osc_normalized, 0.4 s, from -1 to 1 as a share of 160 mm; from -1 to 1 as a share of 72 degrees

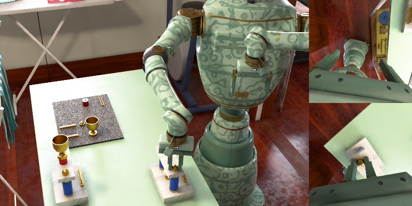R 618 -281 141, 1 0 -100, -6 -100 0, 22. L 349 -15 282, 0 0 -100, 0 -100 0, 110. Base. Camera 1662 -314 1139, -82 -3 -58, -5 100 1

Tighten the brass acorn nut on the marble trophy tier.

[0.001, 0.003, -0.001, 0.003, 0.005, -0.710, 1.00, 0.000, 0.000, 0.000, 0.000, 0.000, 0.000, -1.00, 0.000, 0.000, 0.000]
